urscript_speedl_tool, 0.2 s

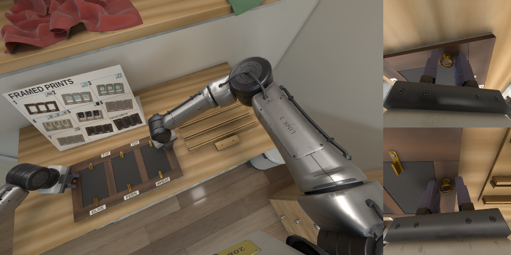R -114 654 212, 0 100 0, 84 0 54, 30. L -504 658 48, 1 100 0, 0 0 100, 30. Base. Head -20 66. Camera 1521, 0 91 41, 100 0 0

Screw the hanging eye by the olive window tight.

speedl(in_tool([0.000, 0.002, 0.002, 0.01, -0.01, -2.09]), a=5) # right
rq_move(173) # right
speedl(in_tool([-0.002, 0.001, 0.003, -0.01, 0.01, -2.08]), a=5) # left
rq_move(173) # left
set_base([0.000, 0.000, 0.00])
set_head([0.00, 0.00])
